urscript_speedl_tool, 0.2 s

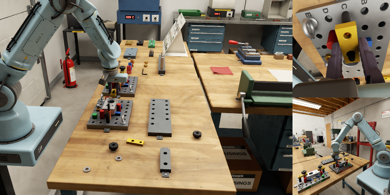R -156 524 1093, 0 100 1, 100 0 -5, 24. Base. Camera 600, 1 45 89, 100 -2 0

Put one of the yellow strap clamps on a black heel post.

speedl(in_tool([0.000, 0.000, 0.023, 0.00, 0.00, 0.00]), a=5)
rq_move(255)
set_base([0.000, 0.000, 0.00])
